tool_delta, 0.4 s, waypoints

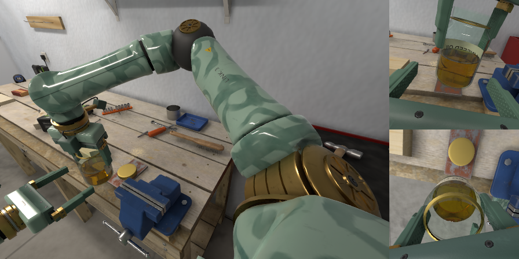R -287 337 352, -5 99 14, 99 7 -12, 80. L -326 378 307, 50 10 86, 86 7 -51, 110. Camera 502, 0 56 83, 100 0 0

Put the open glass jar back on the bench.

R553550502498499499490 L500500470500500500500
